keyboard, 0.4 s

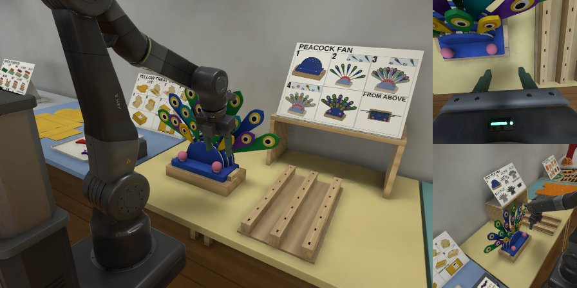R 17 369 807, 12 97 21, 86 0 -52, 60. Base. Camera 557, 1 40 92, 100 -3 0

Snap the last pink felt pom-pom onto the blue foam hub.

> d2 r25 s29 x1
